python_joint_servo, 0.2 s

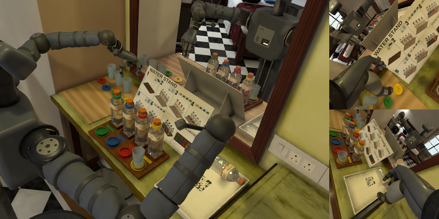R joints 97 86 -63 87 109 -92 -28, 442 -501 312, 0 0 -100, 82 57 0, 24, tips 15 20 124, 15 74 126, 6 44 74, -10 40 66, -22 39 60. L joints 99 36 -87 84 81 -66 27, 650 131 221, -1 0 -100, -91 41 1, 63, tips 15 -8 125, 23 -86 126, 6 -86 126, -10 -40 66, -22 -39 60. Torso joints 642. Base. Camera -126 -820 966, 59 53 -62, 71 -70 7
right.servo_j([1.695, 1.509, -1.106, 1.516, 1.895, -1.605, -0.493])
right.gripper.move(0.024)
right.move_thumb(0.015, 0.020, 0.124)
right.move_index(0.015, 0.074, 0.126)
right.move_middle(0.006, 0.044, 0.074)
right.move_ring(-0.010, 0.040, 0.066)
right.move_little(-0.022, 0.039, 0.060)
left.servo_j([1.725, 0.630, -1.516, 1.467, 1.407, -1.147, 0.466])
left.gripper.move(0.063)
left.move_thumb(0.015, -0.008, 0.125)
left.move_index(0.023, -0.086, 0.126)
left.move_middle(0.006, -0.086, 0.126)
left.move_ring(-0.010, -0.040, 0.066)
left.move_little(-0.022, -0.039, 0.060)
torso.move(0.642)
base.move(0.000, 0.000, 0.000)

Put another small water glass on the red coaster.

right.move_index(0.015, 0.073, 0.125)
right.move_little(-0.021, 0.039, 0.060)
left.servo_j([1.664, 0.658, -1.515, 1.373, 1.398, -1.093, 0.363])
left.move_little(-0.021, -0.039, 0.060)
